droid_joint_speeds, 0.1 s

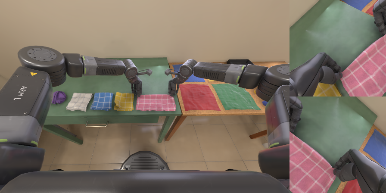R joints 89 39 -109 84 88 -57 41, 503 -181 882, -44 6 -90, 89 16 -42, 0, tips 14 39 124, 20 52 126, 4 51 125, -12 47 122, -28 49 109. L joints 94 17 -118 79 93 -52 56, 502 35 882, -43 -6 -90, -89 16 42, 0, tips 15 -38 125, 22 -49 125, 5 -48 125, -13 -47 122, -28 -49 109. Torso joints 336. Base. Head 0 52. Camera 75 -1 1420, 60 0 -80, 0 -100 0

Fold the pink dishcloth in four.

[-0.01, -0.03, 0.01, -0.05, 0.02, 0.00, -0.02, 1.00, 0.000, 0.000, 0.000, 0.002, 0.011, 0.007, 0.000, 0.000, 0.000, 0.000, 0.000, 0.000, 0.000, 0.000, 0.000, -0.01, -0.01, 0.01, -0.05, 0.02, -0.01, -0.04, 1.00, 0.002, 0.013, 0.016, 0.003, -0.013, 0.010, -0.001, -0.011, 0.002, 0.000, 0.000, 0.000, 0.000, 0.000, 0.000, 0.000, 0.000, 0.000, 0.00, 0.00, 0.00]
